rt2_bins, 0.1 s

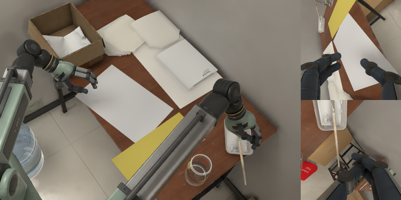R 767 -150 182, 24 -51 -82, 72 -47 50, 0, tips 0 27 140, 12 9 148, -12 10 149. L 483 369 112, 54 -54 -64, -55 34 -76, 39, tips 0 29 146, 12 -28 146, -12 -28 146. Camera 168 -281 1155, 38 39 -84, 79 -61 8

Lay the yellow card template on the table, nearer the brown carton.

0 128 128 128 128 128 128 255 128 128 128 128 128 128 128 128 128 124 113 120 122 122 117 175 128 128 128 128 128 128 128 128 128
